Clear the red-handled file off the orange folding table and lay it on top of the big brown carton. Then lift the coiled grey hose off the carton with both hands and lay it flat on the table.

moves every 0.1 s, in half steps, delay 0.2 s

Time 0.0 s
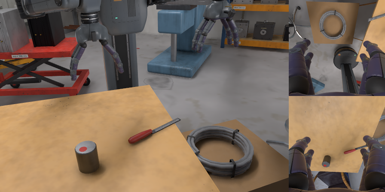C528 R449584463500600500595500533152t522413676i522587676m478587676r478413676e371532532 L569576503500600500405500467152t522588676i522412676m478412676r478588676e595525607

hold
R502500500
R506504498500496500500
R514508494502490500500
R526514491502486500500e526494489
R534518487502482500500e536486485
R540520483502476500500e542484485
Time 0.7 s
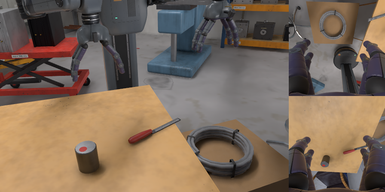C528 R453586461500600501592500539152t522413676i522587676m478587676r478413676e374532531 L569576503500600500405500467152t522588676i522412676m478412676r478588676e595525607

R546520477502472500500e550486485
R549520473500472500500e558484483
R549518469498470500500e558482487
R547514465496468502500e564478489
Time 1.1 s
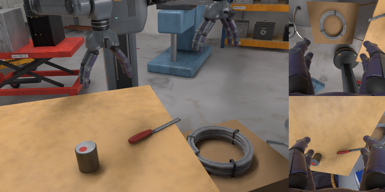C528 R461590457499600503584499555152t522413676i522587676m478587676r478413676e386528527 L569576503500600500405500467152t522588676i522412676m478412676r478588676e595525607

R547506461492466502500e566474491
R543500459490468502500e562476495
R539492459488470504500e560474499
R535484459486472504500e558474499
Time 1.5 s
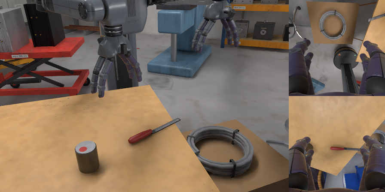C528 R473593448497600499565503576152t522413676i522587676m478587676r478413676e401524525 L569576503500600500405500467152t522588676i522412676m478412676r478588676e595525607

R531478459486474504500e552482501
R527476463486478506500e546482505
R523478470488482504500e536482505
R516478476490486504500e528486505
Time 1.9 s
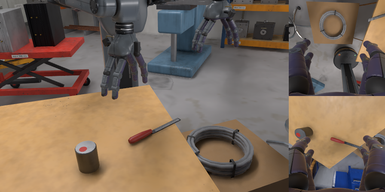C528 R479589439495599490550511586152t522413676i522587676m478587676r478413676e414519526 L569576503500600500405500467152t522588676i522412676m478412676r478588676e595525607

R510484484492490502500e516490502
R506492494
R500498498498498500500
hold
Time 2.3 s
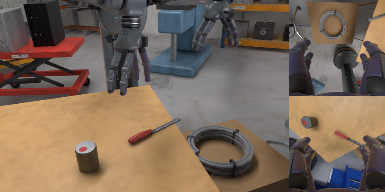C528 R483585435494598484541517590152t522413676i522587676m478587676r478413676e418517526 L569576503500600500405500467152t522588676i522412676m478412676r478588676e595525607

hold
hold
R500502500 L500502500
R500512500e502512500 L500512500e500512500
R500526500e502528500 L500526500e500528500
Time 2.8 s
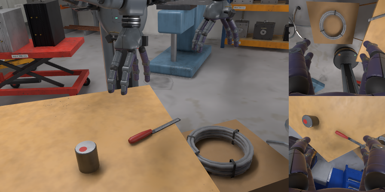C528 R483585434494598483540518590152t522413676i522587676m478587676r478413676e418517526 L569576503500600500405500467152t522588676i522412676m478412676r478588676e595525607

R500540500e500540500 L500540500e500540500
R500550500e500546500 L500550500e500546500
R500554500e500550498 L500554500e502548500
R500546500e500544500 L500546500e500544500
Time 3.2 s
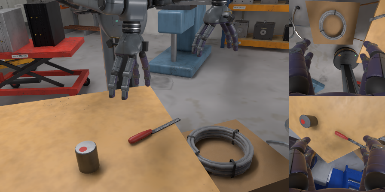C528 R483592434494598483540518590152t522413676i522587676m478587676r478413676e418525526 L569583503500600500405500467152t522588676i522412676m478412676r478588676e595534607

R500542500e500542500 L498542500e500542500
R500540502e500542500 L498540502e500542500
R498542500e500544500 L500542500e500544500
R500538500e500542500 L500538500e500542500
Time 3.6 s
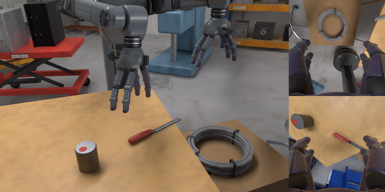C528 R483603434494598483540518590152t522413676i522587676m478587676r478413676e418535526 L569594503500600500405500467152t522588676i522412676m478412676r478588676e595543607

R500530500e502538500 L500528500e500536500
L500512500e500522502
Le500504502
R500498502
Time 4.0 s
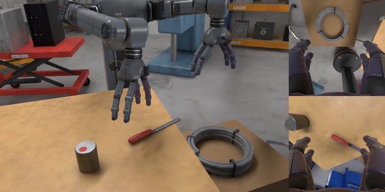C528 R483611434494598483540518590152t522413676i522587676m478587676r478413676e418543526 L569601502500600500405500467152t522588676i522412676m478412676r478588676e595551607

hold
hold
R502506498500492502500t500502500i500498500m500498500r500502500
R502510498502484502500t500511500i500489500m500489500r500511500
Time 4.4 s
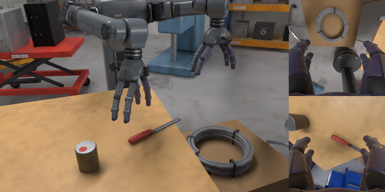C528 R483610434494598483540518590152t522413676i522587676m478587676r478413676e418543526 L569601502500600500405500467152t522588676i522412676m478412676r478588676e595551607

R504512498502476504500t500512500i500488500m500488500r500512500
R506516496502470506500t500511500i500489500m500489500r500511500
R506516498502466506500t500507499i500490499m500490499r500510499
R504514498502466506500t500505500i500489500m500489500r500511500
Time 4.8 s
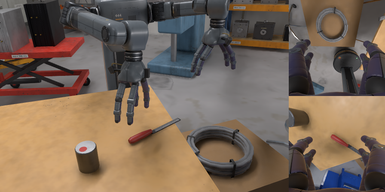C528 R483613434494598483526518595134t522423676i522576676m478576676r478424676e420545526 L569601502500600500405500467152t522588676i522412676m478412676r478588676e595551607

R502514496502466506500t500505500i500489500m500489500r500511500
R504514498502466504500t500506500i500488500m500488500r500512500
R504512498502466504500t500508500i500488500m500488500r500512500
R504512496502466506500t500508500i500489500m500489500r500511500
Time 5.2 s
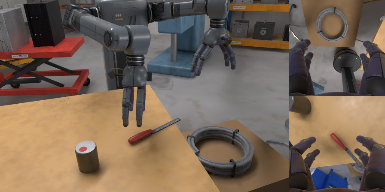C528 R484616433494598484499516599115t522430676i522564676m478564676r478436676e421547526 L569601503500600500405500467152t522588676i522412676m478412676r478588676e595551607

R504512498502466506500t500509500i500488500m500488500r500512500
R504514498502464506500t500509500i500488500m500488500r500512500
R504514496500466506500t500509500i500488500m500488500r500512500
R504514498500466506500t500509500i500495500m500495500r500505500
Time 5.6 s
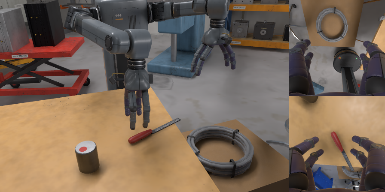C528 R485619433494598484472514595091t522441676i522550676m478550676r478450676e423549526 L569601502500600500405500467152t522588676i522412676m478412676r478588676e595551607

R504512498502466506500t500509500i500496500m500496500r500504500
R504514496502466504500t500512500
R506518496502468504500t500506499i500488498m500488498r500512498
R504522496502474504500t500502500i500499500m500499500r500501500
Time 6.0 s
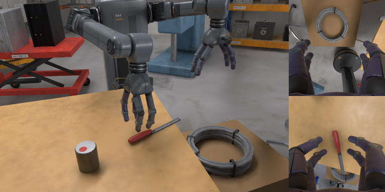C528 R486622432494598483447511584071t522452676i522542676m478542676r478458676e424551526 L569601503500600500405500467152t522588676i522412676m478412676r478588676e595551607

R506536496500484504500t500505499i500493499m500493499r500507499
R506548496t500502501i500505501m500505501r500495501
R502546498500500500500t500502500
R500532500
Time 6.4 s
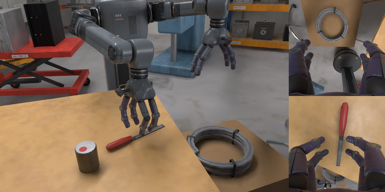C528 R488629431494598483433508574059t522459675i522536675m478536675r478464675e428556526 L569601503500600500405500467152t522588676i522412676m478412676r478588676e595551607

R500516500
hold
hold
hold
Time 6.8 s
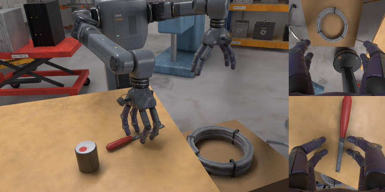C528 R488635431494598483433508574062t522459676i522540676m478540676r478460676e429558526 L569601503500600500405500467152t522588676i522412676m478412676r478588676e595551607

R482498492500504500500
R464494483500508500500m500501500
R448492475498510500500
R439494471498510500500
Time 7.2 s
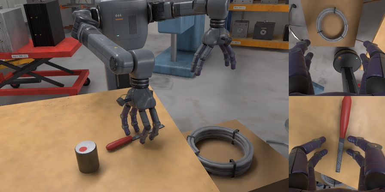C528 R485634430493598484435508576062t522459676i522540676m478540676r478460676e427558526 L569601503500600500405500467152t522588676i522412676m478412676r478588676e595551607

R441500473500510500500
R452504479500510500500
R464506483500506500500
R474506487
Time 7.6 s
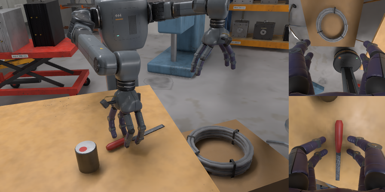C528 R473634424492598484441509580062t522459676i522540676m478541676r478460676e423559525 L569601502500600500405500467152t522588676i522412676m478412676r478588676e595551607

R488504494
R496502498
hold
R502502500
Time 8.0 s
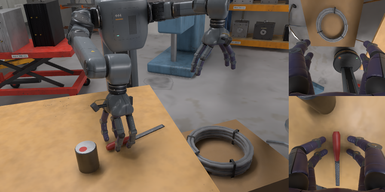C528 R468635422492598484442508581062t522459676i522540676m478540675r478460676e423560525 L569601503500600500405500467152t522588676i522412676m478412676r478588676e595551607

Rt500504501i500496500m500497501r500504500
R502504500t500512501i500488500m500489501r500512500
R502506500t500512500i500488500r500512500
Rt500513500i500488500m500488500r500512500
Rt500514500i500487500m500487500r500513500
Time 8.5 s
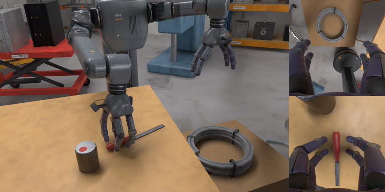C528 R468635422492598484442508581044t522469677i522532676m478534676r478468676e423561525 L569601503500600500405500467152t522588676i522412676m478412676r478588676e595551607

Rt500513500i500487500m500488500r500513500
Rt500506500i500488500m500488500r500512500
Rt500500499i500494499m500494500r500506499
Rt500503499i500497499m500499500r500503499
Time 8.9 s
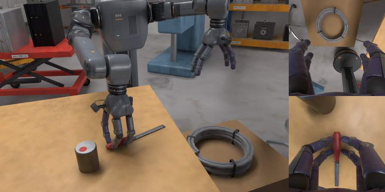C528 R468635422492598484442508581019t522481677i522519677m478520676r478481677e423561525 L569601503500600500405500467152t522588676i522412676m478412676r478588676e595551607

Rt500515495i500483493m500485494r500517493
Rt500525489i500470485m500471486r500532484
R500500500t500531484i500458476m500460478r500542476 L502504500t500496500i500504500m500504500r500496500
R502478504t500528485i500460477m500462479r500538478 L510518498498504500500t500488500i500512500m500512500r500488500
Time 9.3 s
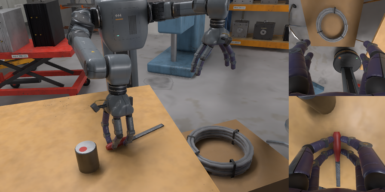C528 R468635422492598484442509581016t522484676i522519676m478520676r478483676e423561525 L569601503500600500405500467152t522588676i522412676m478412676r478588676e595551607

R506452510t500526487i500462479r500536480 L520538492496508498500t500488500i500512500m500512500r500488500
R515428526500502498500t500518491i500467481m500464481 L534558489494514498500t500490500i500511500m500511500r500489500
R523416540500504500500t500512494i500475487m500466483r500534482 L542574487494518498500t500494500i500511500m500511500r500489500
R531410553502506500500t500511495i500477488m500468484r500532483e470432509 L546582487494518498500t500495500i500510500m500510500r500490500
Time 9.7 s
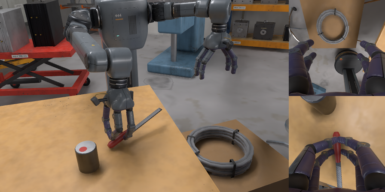C528 R470626424492598483443509582000t522496671i522509672m478519675r478484675e418554525 L574609501501600498404500473131t522575676i522425676m478425676r478575676e596554608

R529430551t500510495i500479489m500470485r500530485 L540568489494514498500t500495500i500504500m500504500r500496500
R513466526502502500500t500509496i500481490m500471487r500529486 L520534496t500493500i500504500m500504500r500496500
Rt500508496i500482491m500473488r500527487 L504506498496502498500t500499501i500508501m500508501r500492501
Rt500507496i500483491m500474488r500526487 L498498498t500504500i500500499m500500499r500500499
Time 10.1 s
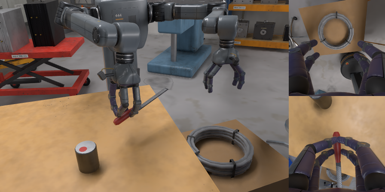C528 R475612433491598483445509583000t522495671i522508672m478519676r478483675e413543526 L582623499501600495401500483116t522568676i522433676m478433676r478567676e597559609

R500498500t500504498i500489495m500479491r500521491 Lt500499500i500501500m500501500r500499500
Rt500497501i500498499m500488495r500512495 Lt500487500i500516500m500516500r500484500
Rt500491503i500506502m500497499r500504499 Lt500495499i500499500m500499500r500501500
Ri500507502
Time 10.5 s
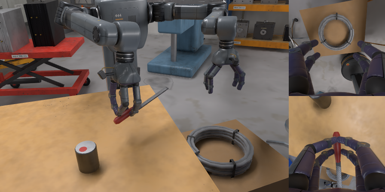C528 R475612433491598484445509583000t522493672i522509673m478520676r478483676e414543526 L582623498502600493401501483100t522562677i522443677m478443677r478557677e597559610

R500504502500500502500t500495502i500505502m500494498r500505498
R502518508498500508500t500508497i500489496m500481493r500518493 Lt500502500
R504534514498500514500t500519491i500474487m500467485r500532484 Lr500501500
R506544516496502518500t500524487i500466480m500459478r500540477
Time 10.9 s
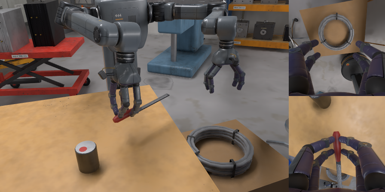C528 R475614434489598484445507583006t522488674i522513674m478520676r478483676e414543526 L581623498502600493401501483110t522565676i522436676m478436676r478564676e597559610

R504548518496502522500t500517490i500474484m500462479r500538478
R506550518496502522500t500515493i500477487m500466482r500535481
R504548512498502518500t500513494i500479489m500468484r500533483
R502544506i500480489m500469484r500532483
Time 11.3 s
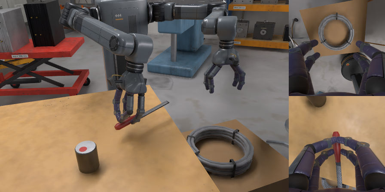C528 R475625438473594481445501584000t522494671i522507671m478518675r478483676e421546526 L582623498502600493401501483110t522565676i522435676m478435676r478565676e597559610

R500538504t500512494i500481490m500470485r500531484
R498526502t500511495i500482491m500472487r500529486
R500516502t500507497i500488494m500477490r500524489
Rt500500499i500497499m500486495r500516494
